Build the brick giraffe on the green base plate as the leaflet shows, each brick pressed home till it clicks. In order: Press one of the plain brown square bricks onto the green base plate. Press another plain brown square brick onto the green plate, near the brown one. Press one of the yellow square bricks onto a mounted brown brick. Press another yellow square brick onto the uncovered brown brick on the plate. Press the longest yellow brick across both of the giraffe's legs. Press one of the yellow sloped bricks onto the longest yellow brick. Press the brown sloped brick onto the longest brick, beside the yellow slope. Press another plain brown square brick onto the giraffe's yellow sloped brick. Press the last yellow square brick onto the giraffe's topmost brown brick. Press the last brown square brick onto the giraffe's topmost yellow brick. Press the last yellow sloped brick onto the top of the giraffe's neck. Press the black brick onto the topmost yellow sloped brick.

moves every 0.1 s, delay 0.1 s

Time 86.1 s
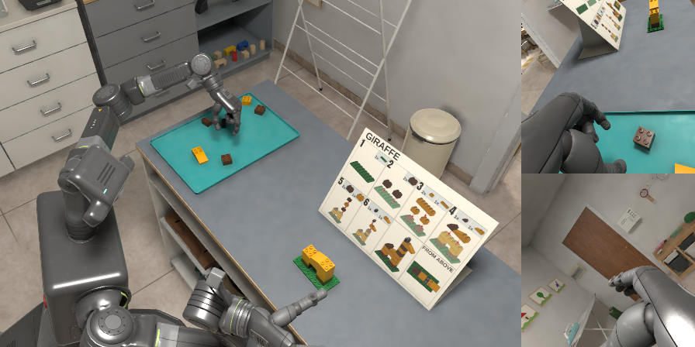C548 R533688337597494525524489404096t515488623i521606624m504606625r487607622l472604602e501770354 L473769545491597478410501543028t515483624i515423625m506457574r490460566l479461560e388743541

L473507546506513497500
L473509544506512498500
L473512544506512497500e511496499
L477514537505511497500
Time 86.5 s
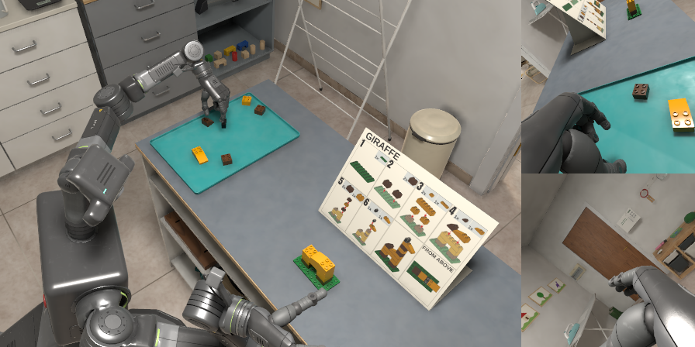C548 R533688337597494525524489404096t515488623i521606624m504606625r487607622l472604602e501770354 L462773565492599487419501558028t515483624i515423625m506457574r490460566l479461560e391742541

L483516526505509497500
L490513514
L496506505502502500500
L499500500501501500500
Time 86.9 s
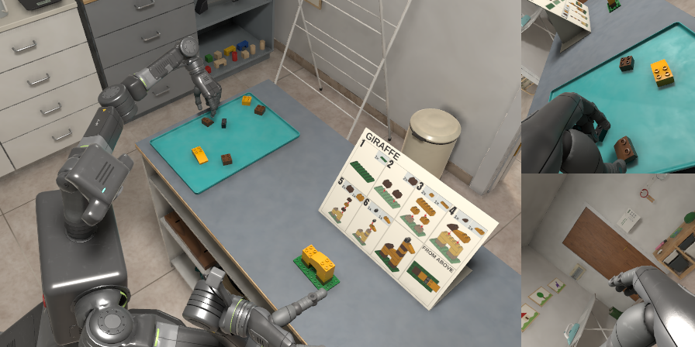C548 R533688337597494525524489404096t515488623i521606624m504606625r487607622l472604602e501770354 L456779575494600492425501566028t515483624i515423625m506457574r490460566l479461560e393743541

hold
hold
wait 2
L501498498
hold
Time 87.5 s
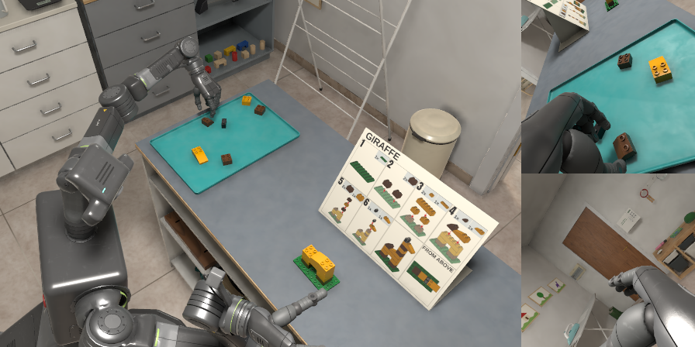C548 R533688337597494525524489404096t515488623i521606624m504606625r487607622l472604602e501770354 L456779575494600493426500567028t515483624i515423625m506457574r490460566l479461560e393743541

hold
L500498498
hold
hold
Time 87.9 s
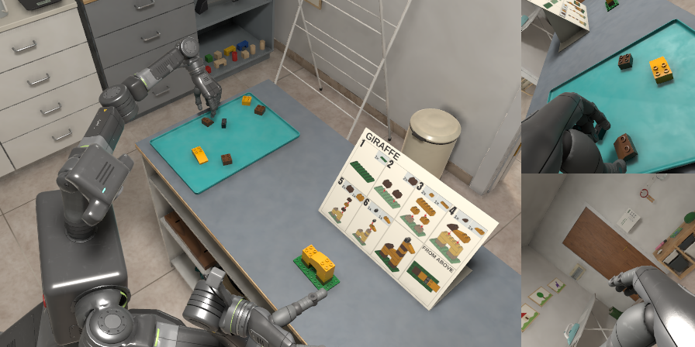C548 R533688337597494525524489404096t515488623i521606624m504606625r487607622l472604602e501770354 L456779575494600493426500567028t515483624i515423625m506457574r490460566l479461560e393743541

L499506498
L498513497
L498516497
L499513497500501500500
